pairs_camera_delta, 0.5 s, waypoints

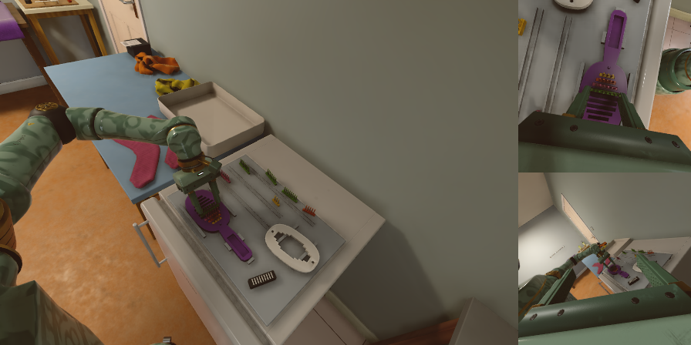R 121 252 164, -26 -70 67, 86 16 49, 110. L -145 89 668, 19 86 46, -74 44 -51, 50. Camera 613, 10 -67 -74

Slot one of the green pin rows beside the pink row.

R: position x=+0 y=+0 z=+0 rotation rx=-0.1 ry=+0.2 rz=+0.2 | L: position x=+0 y=+3 z=+2 rotation rx=+0.1 ry=-0.1 rz=+0.0 grip=-8
